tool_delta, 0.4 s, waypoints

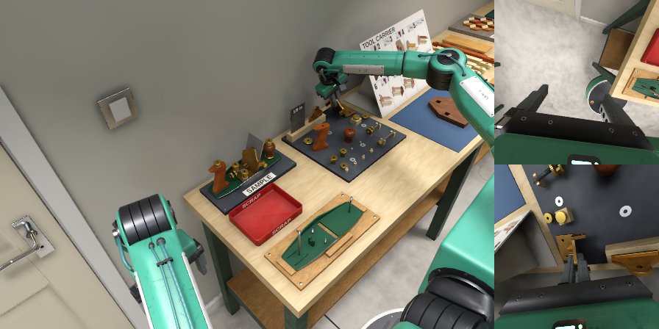R 275 813 1181, 29 94 18, -80 34 -49, 6. L -189 634 337, 0 100 0, 72 0 70, 110. Base. Camera 894, -6 69 73, 100 9 0

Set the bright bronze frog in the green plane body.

R499498493500500500494 L500500500500500500500 B500500500
